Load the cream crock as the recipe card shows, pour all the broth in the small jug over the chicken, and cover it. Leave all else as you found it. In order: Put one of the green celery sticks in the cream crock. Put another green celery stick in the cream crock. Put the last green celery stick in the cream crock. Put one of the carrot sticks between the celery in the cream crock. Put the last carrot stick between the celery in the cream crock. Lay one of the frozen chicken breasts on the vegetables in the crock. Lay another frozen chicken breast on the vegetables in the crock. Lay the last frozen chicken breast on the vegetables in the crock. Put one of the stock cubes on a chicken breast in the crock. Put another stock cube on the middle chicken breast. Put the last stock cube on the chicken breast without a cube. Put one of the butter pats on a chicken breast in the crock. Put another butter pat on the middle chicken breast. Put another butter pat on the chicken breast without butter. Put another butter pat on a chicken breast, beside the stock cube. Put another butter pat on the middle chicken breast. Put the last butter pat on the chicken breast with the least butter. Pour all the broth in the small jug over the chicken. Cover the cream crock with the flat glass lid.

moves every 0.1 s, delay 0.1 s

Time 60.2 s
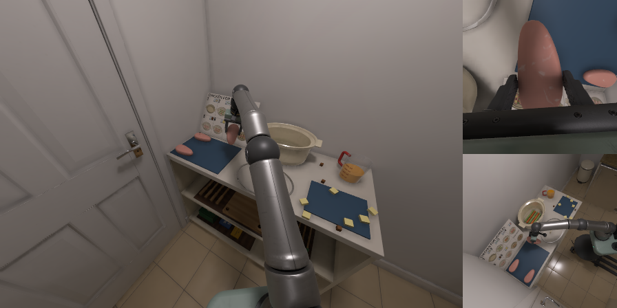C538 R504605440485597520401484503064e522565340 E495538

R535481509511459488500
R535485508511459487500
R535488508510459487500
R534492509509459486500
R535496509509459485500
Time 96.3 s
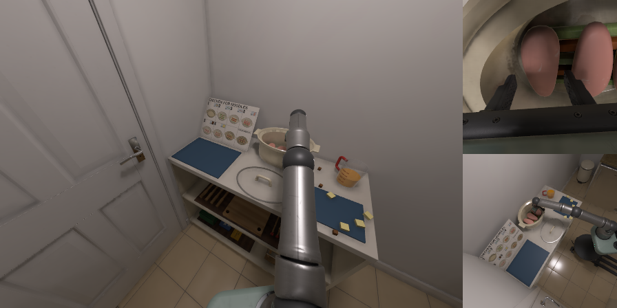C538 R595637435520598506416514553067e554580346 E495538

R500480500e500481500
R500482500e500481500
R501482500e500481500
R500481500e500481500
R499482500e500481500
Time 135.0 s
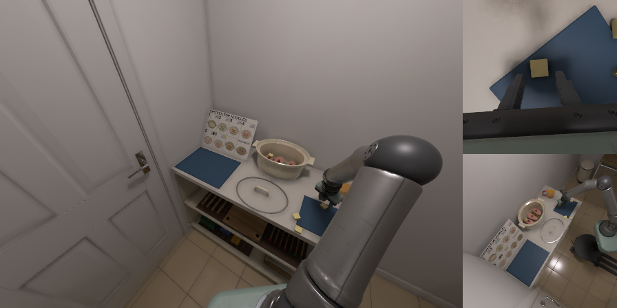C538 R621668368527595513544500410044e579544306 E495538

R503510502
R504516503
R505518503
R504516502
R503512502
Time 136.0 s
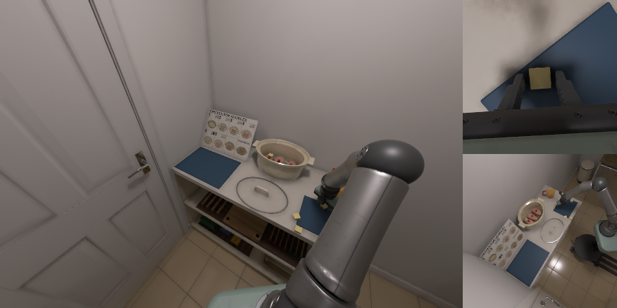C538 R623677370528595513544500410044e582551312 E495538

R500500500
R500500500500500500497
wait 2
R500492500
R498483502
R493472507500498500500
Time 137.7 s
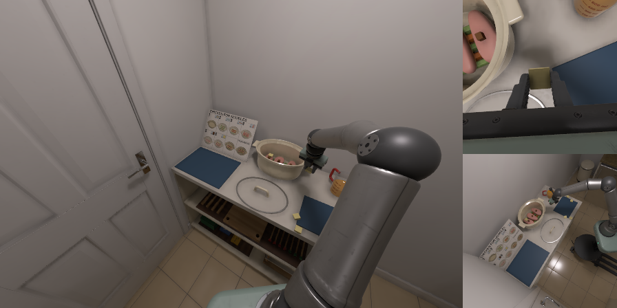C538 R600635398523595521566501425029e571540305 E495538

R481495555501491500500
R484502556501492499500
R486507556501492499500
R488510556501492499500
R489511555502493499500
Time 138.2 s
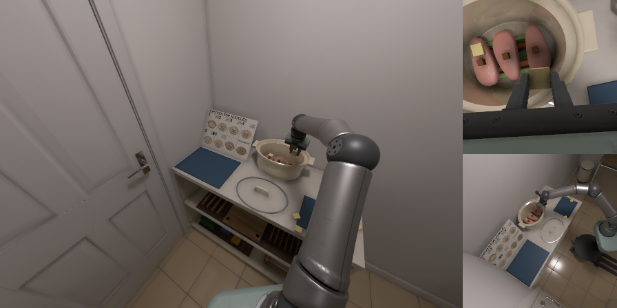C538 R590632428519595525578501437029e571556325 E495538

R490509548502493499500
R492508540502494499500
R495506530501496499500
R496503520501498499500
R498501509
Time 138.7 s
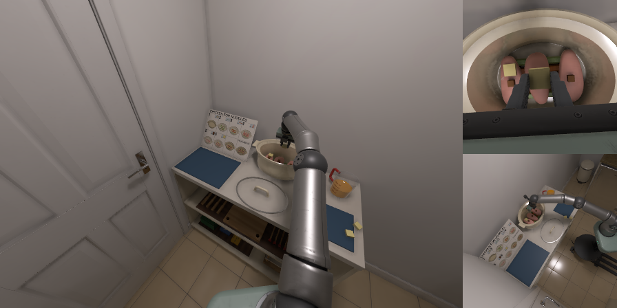C538 R585637451517594529584501446029e562584345 E495538

hold
hold
hold
R500506500
R500514500
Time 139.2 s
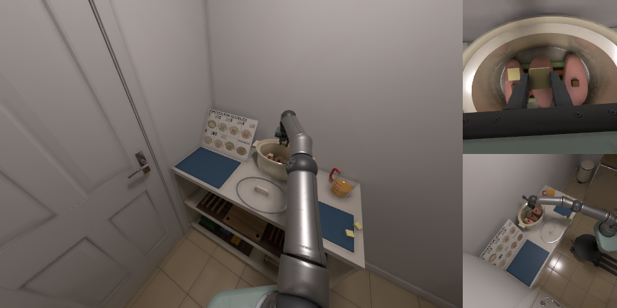C538 R584638454517594530585501447029e560588348 E495538

R500526500499500500500
R501536500498500501500
R501541501498500501500
R500539501
R499530500499500500500
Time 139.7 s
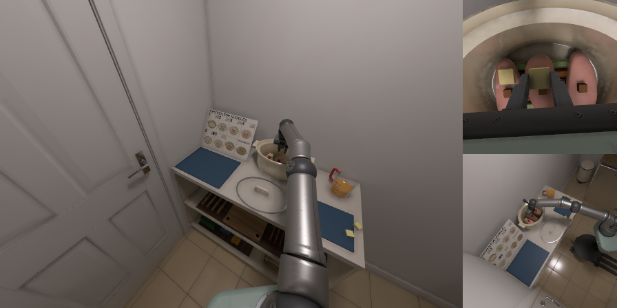C538 R584653454516595527585500447029e561594349 E495538

R500522500
R500515500
R500511500500500500510
R500505500500500500509
hold
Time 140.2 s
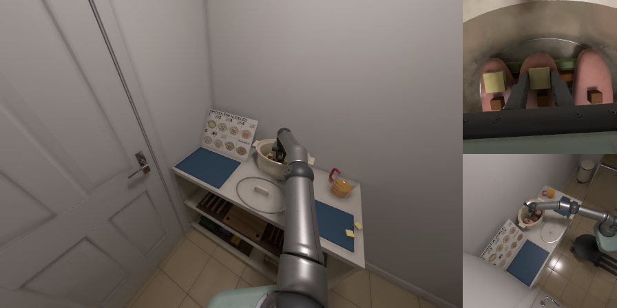C538 R584665455516595526585500447039e561600350 E495538

hold
hold
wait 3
R500492500
R500481500
R500465500501500500500
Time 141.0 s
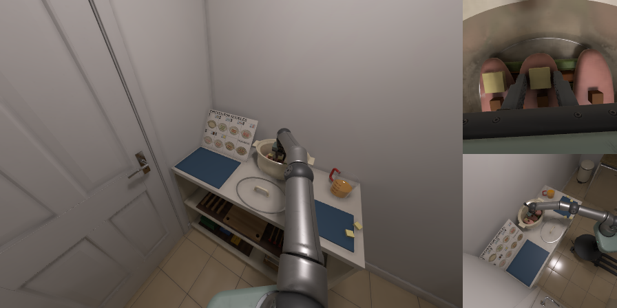C538 R584664454516595526585500447038e561600350 E495538

R500452499502501500500
R500447490503506502500
R499450480503514504500e515446477
R499460468504523507500e516440469
R498473459505531510506e512438462
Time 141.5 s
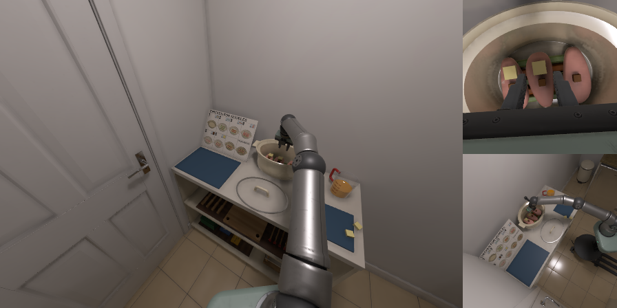C538 R584640450517594529579505439038e564580344 E495538

R498483450505537512500
R497490445504540513500
R497500444504541513500
R498509444504541513500
R498518444504542513500
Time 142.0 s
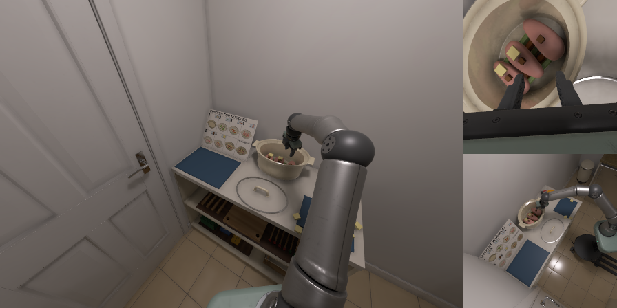C538 R583631426516595527526523406044e566549321 E495538

R497525444504542512500
R496528445503541511500
R497527445503541511500
R497527445504542511500
R497527445504541511500
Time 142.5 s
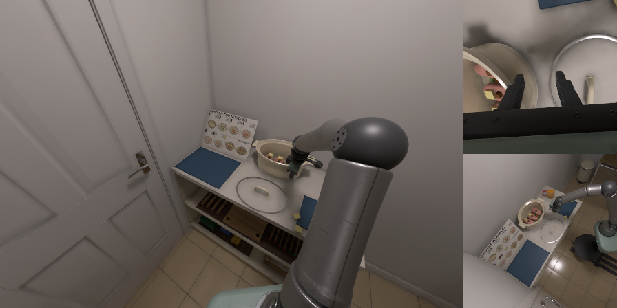C538 R581644392514596524439527426044e558535306 E495538

R497527445503541511500
R498527445503542510500
R497527445503542510500
R497526446503541510500
R498525448503539509500
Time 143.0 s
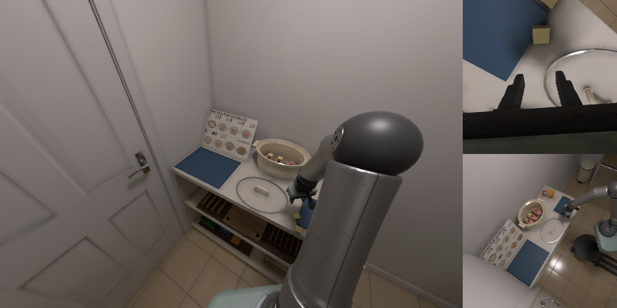C538 R579659361513597520401513497044e552529298 E495538

R497523453502536507500
R498517465501527505500
R499511479501516504500
R500505490500508502500
R500501497
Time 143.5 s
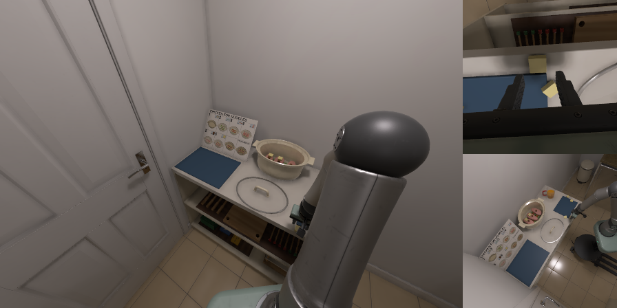C538 R578670339511598518415500553044e553529297 E495538

hold
R501500500500499500500
hold
hold
R500505501
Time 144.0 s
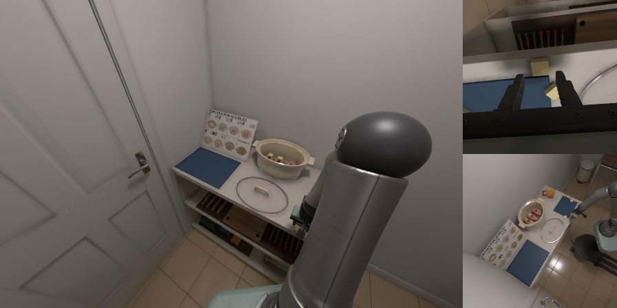C538 R578670338511598517416500554044e553529297 E495538

R501511502
R502516503
R502519504
R501516504
R501512502
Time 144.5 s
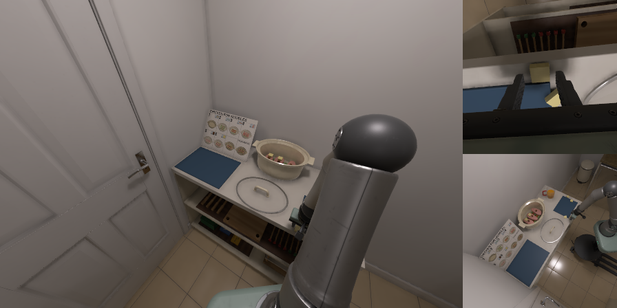C538 R579677339511598517416500554044e557534304 E495538

R501506500
R500502500
hold
R500500500500500500483
hold
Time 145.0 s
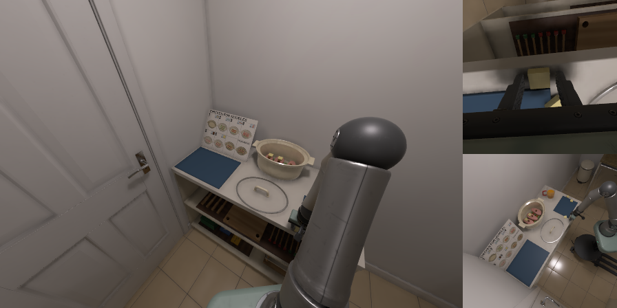C538 R579680340511598517416500554044e559536307 E495538

hold
R500500500500500500497
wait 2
R500492501
R501482504
R503473515
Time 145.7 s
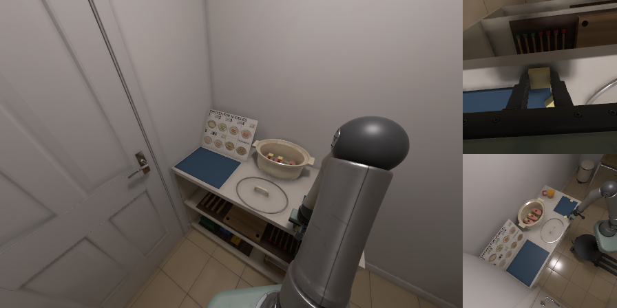C538 R579677340511598517416500554029e558535306 E495538

R506468530
R508468542
R510469549501500500500
R511470552
R511470552
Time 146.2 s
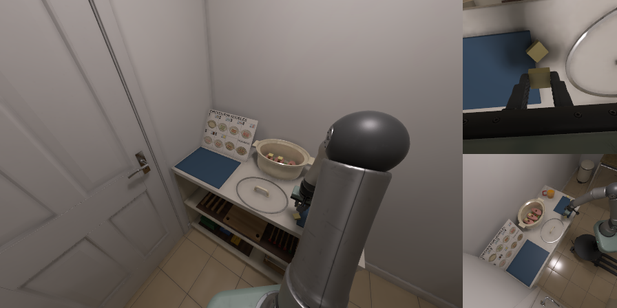C538 R583662358511598518416500554029e551531301 E495538

R510470552501499499500
R510470552
R510470551
R511470552501500500500
R511472553
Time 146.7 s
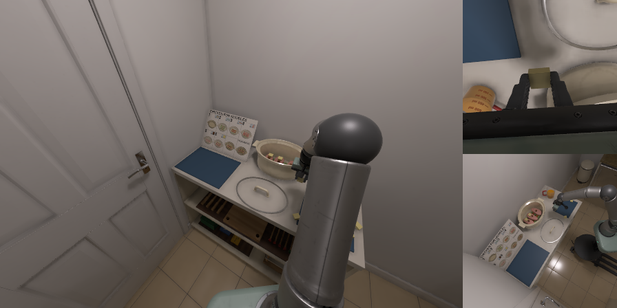C538 R589643390512598519415500553029e550535309 E495538

R511476554
R512481556502499499500
R512488558
R512496557
R511503554
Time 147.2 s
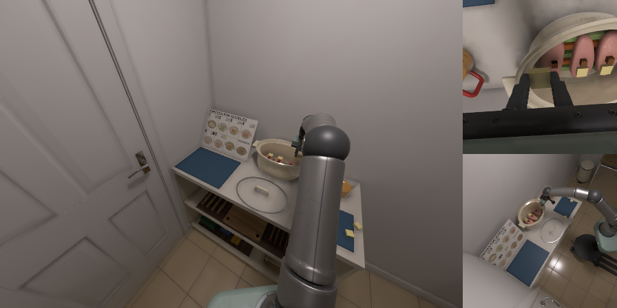C538 R596633421512597520415500553029e555549326 E495538

R510508548
R509511541502500500500
R506509530
R504506519
R501503510
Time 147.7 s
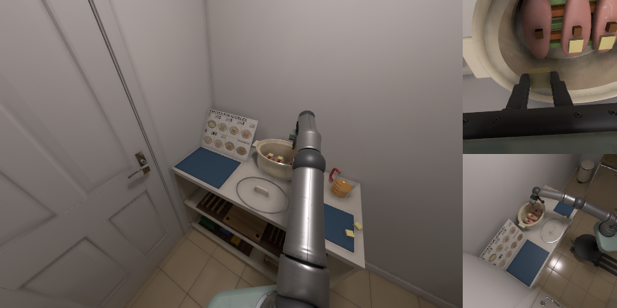C538 R600637442512597521415499553029e562580344 E495538

hold
hold
hold
R500506500
R500514500
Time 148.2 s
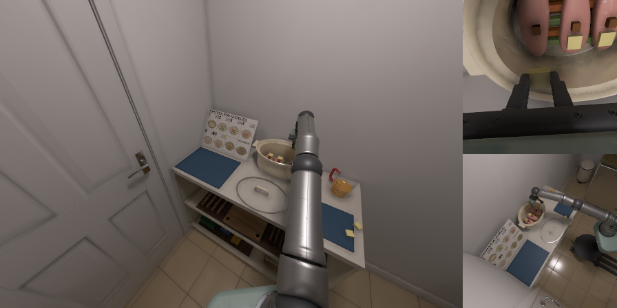C538 R601638444512597521415499553029e563587346 E495538

R500526500499500500500
R501536500498500500500
R501540501498500501500
R501538501
R501531500499500500500
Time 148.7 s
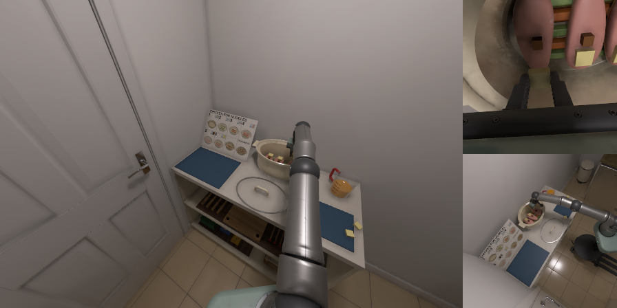C538 R601656444511598519415500553029e564592348 E495538

R500521500
R500514500
R500511500500500500510
R500505500500500500509
hold
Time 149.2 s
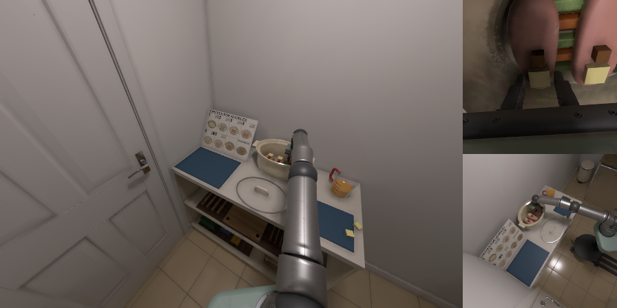C538 R601665444511598518415500553039e564598349 E495538

hold
R500500500
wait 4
R500492500
R500482500
R500467500501500500500
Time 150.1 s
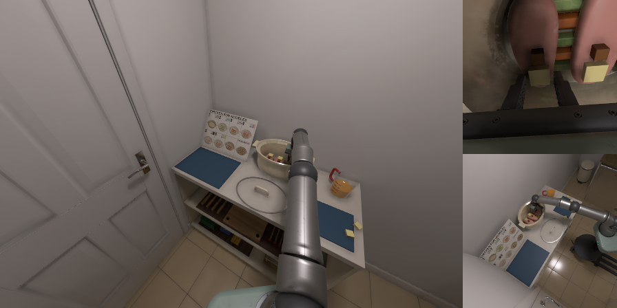C538 R601663444511598518415500553038e564597349 E495538

R501455499502499500500
R503448491502499499500
R506449481501499499500
R509458467500498500500
R514471456499497501506
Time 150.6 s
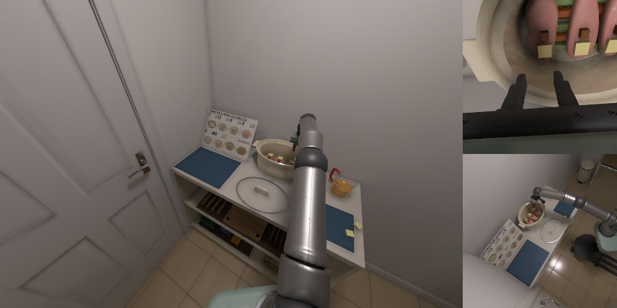C538 R603638438512597521414500551038e563579343 E495538

R516482448498497501500
R517491445497497501500
R517501445497496501500
R517511445497496501500
R516519447498497500500
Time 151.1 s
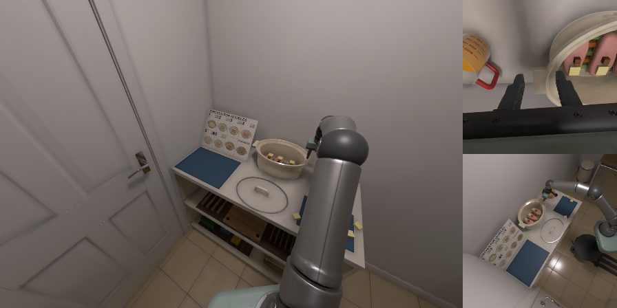C538 R612632409509598518411500545044e564551324 E495538

R516523449498497500500
R516525448497497501500
R516525449497497501500
R516525449498496501500
R516525449498496501500
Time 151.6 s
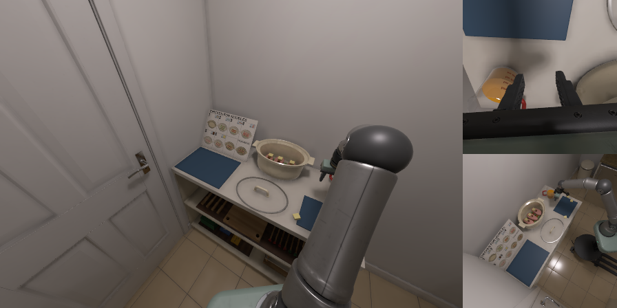C538 R621645380507599515408501539044e568541310 E495538

R516525449498497501500
R516525449498497501500
R516524449498497501500
R516524450498497501500
R515523452498497501500
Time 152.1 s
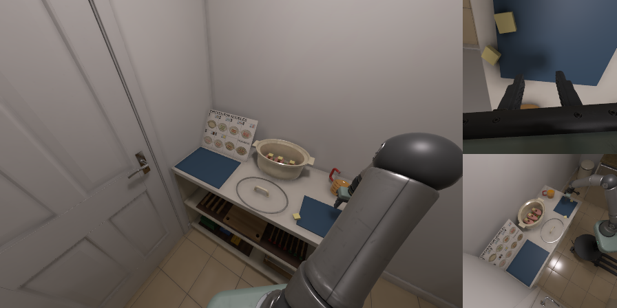C538 R630659351504599512406500533044e577539300 E495538

R513521456498497501500
R510515468499498500500
R506510481499499500500
R502505492
hold
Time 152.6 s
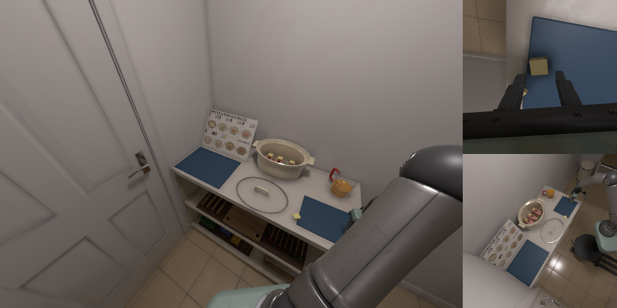C538 R635668333503599510404500529044e585541293 E495538

hold
hold
R501505500
R501510501
R500516502
R500519502500499500500
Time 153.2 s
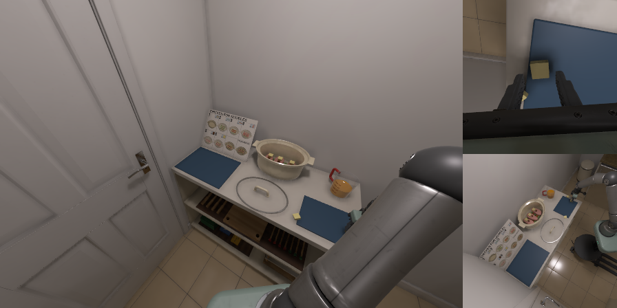C538 R635670333503599510404500530044e586542294 E495538

R500517502
R501512501
R500506501
hold
R500500500
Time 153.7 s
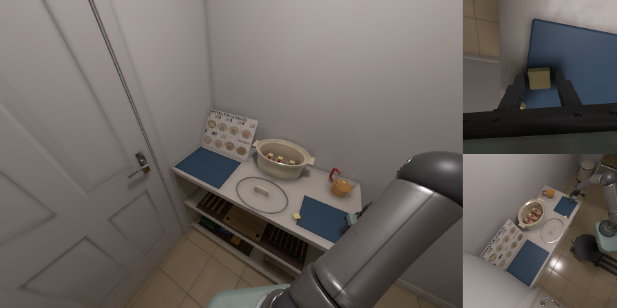C538 R635678334503599510404500529044e590547297 E495538

R500500500500500500483
hold
hold
R500500500500500500497
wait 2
R500492500
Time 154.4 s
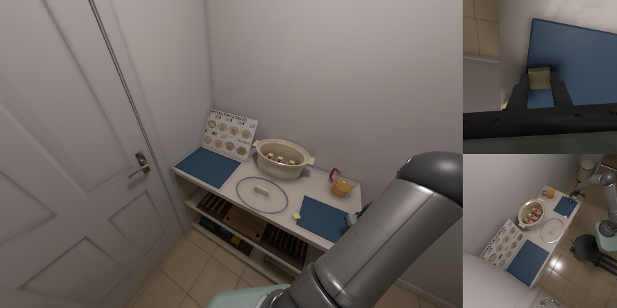C538 R635678334503599510404500529029e590547297 E495538

R498483503
R491474513500501500500
R484469525500502501500
R477469536501502501500
R473471542501502501500
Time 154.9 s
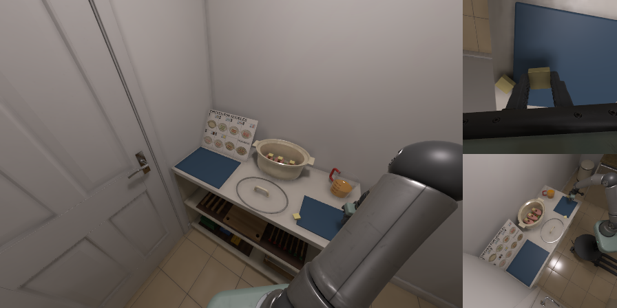C538 R630666342502599510405499531029e583541297 E495538

R471472543501503502500
R472472544501503502500
R472472544501503502500
R471473545501503501500
R470475545501503501500
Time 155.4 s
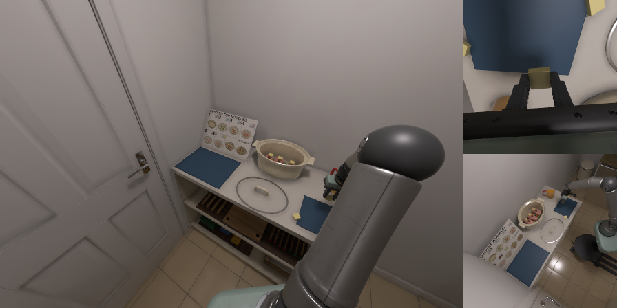C538 R615650366500599512407496536029e570537303 E495538

R470477546501503502500
R470480547501503502500e491506514
R469483548501503501500
R469487548502503501500
R468490549502503502500
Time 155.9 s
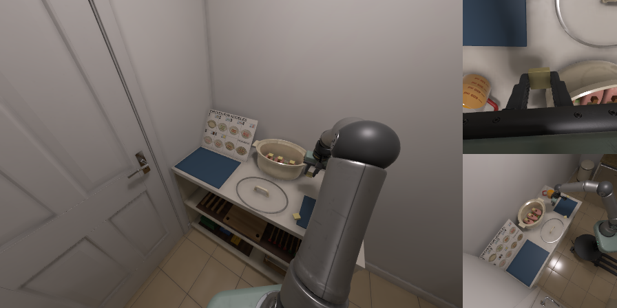C538 R597638393499599514409493541029e562539311 E495538

R468494549501503502500
R468497550501503502500
R467500551502503502500
R468502550502503502500
R468503550501503501500
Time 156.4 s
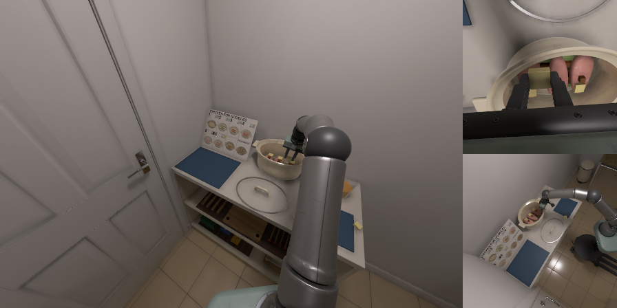C538 R579636421496599516412489547029e556551327 E495538

R468503549501503501500
R470503546502503502500
R474502541502503502500
R482502530
R489501519501501500500
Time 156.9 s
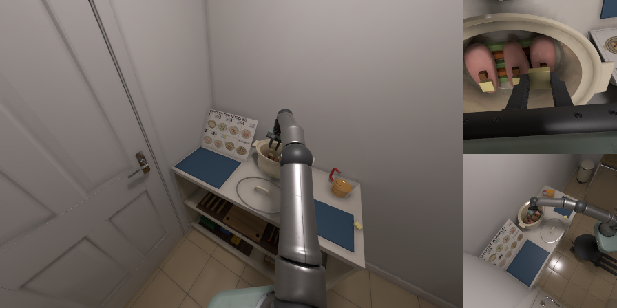C538 R563638445494598517415486551029e551575345 E495538

R495499509
R498499503
hold
hold
R500506500
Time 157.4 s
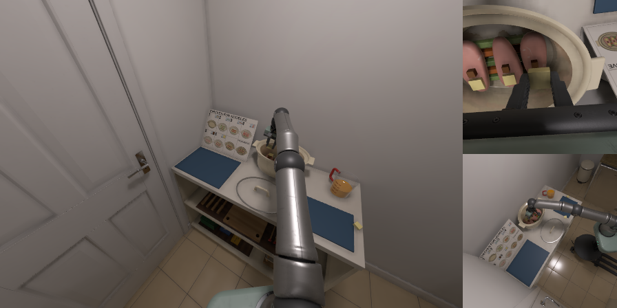C538 R561638449494598518416486552029e549586349 E495538

R500514500
R500526500
R500535500499500500500
R500540501
R500540501499500500500
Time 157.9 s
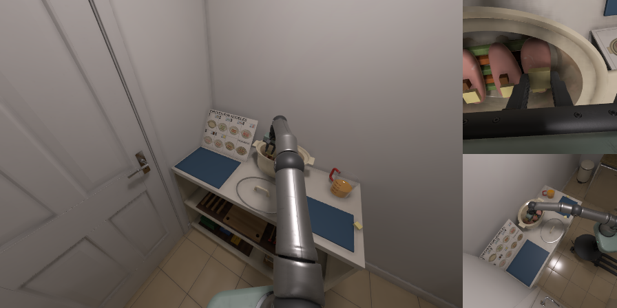C538 R561648449494598517416486552029e549587350 E495538

R500531500
R500521500
R500514500
R500511500500500501510
R500506500500500501509
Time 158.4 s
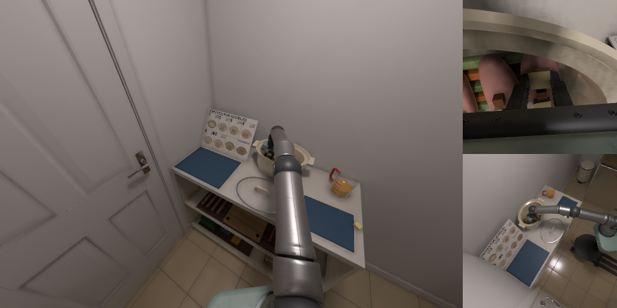C538 R561664449494598516416486552029e550593351 E495538

hold
hold
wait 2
R500491500
R500480500
R500464500
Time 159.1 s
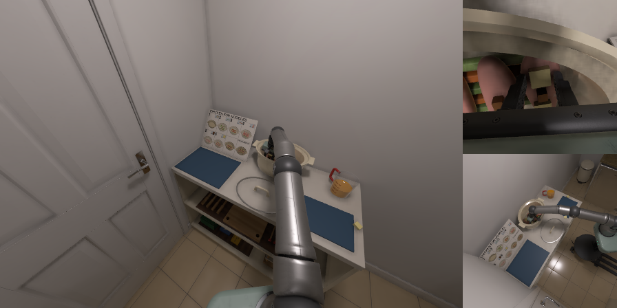C538 R561664449493598516416486552038e550593351 E495538

R500451498501500499500
R502444490501498498500
R505446478500496497500
R508458464498494495500
R510472451497492494506
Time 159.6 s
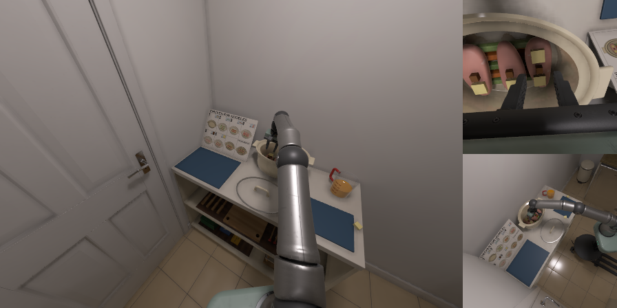C538 R562638444496598517414488549038e549575345 E495538

R511488443497490493500
R512502440496489493500
R512517441495490493500
R511528444495491493500
R510532446495490494500
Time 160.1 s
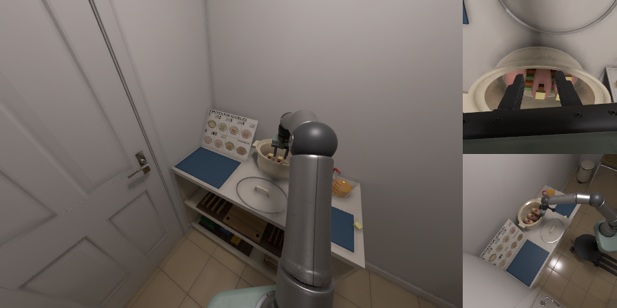C538 R568634414506599512406502533044e546545324 E495538

R510532446495490494500
R511533446494491494500
R511533446494491494500
R511532447495491494500
R511531447495491494500
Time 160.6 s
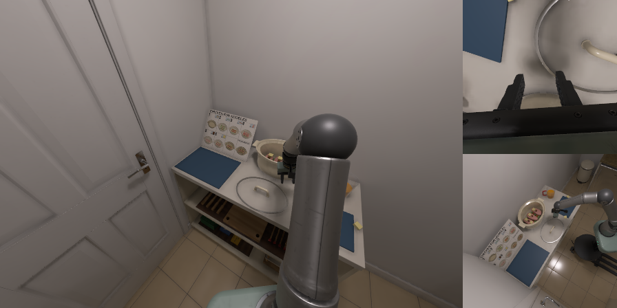C538 R574652384516599505402515514044e545537314 E495538

R510530449494491495500
R509528453494492496500
R507520465496494497500
R504512478498496497500
R502506490
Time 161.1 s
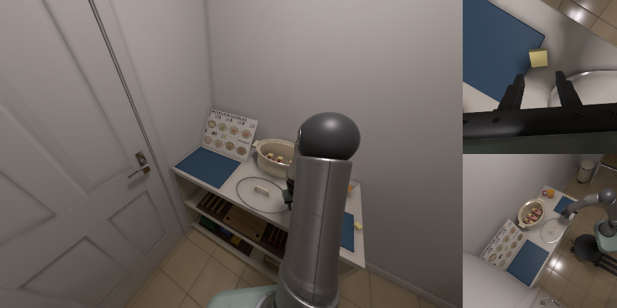C538 R579666359524597500403524498044e543536312 E495538

R501502498499500500500
hold
hold
R501504500
R503510500501500500500
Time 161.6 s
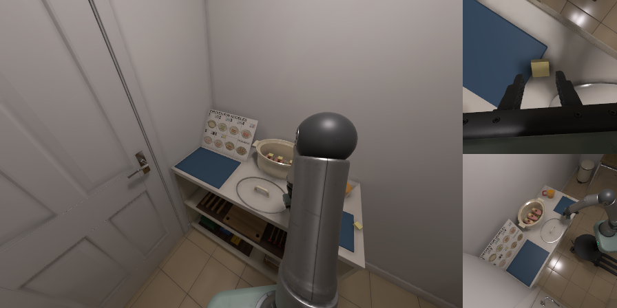C538 R580669355526597499403525495044e543536312 E495538

R504516500501500501500
R504519500501500501500
R504516500501500501500
R502512500
R501506500501500500500
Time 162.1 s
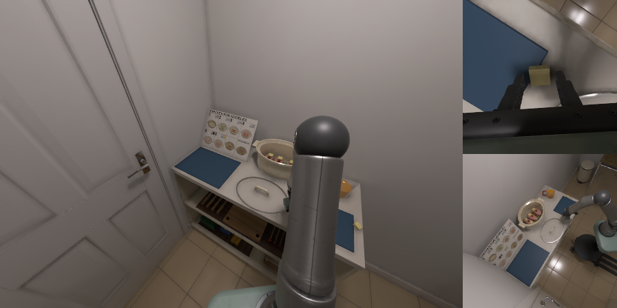C538 R582677355524597500403524495044e545540318 E495538

hold
R500500500
R500500500500500500483
hold
hold
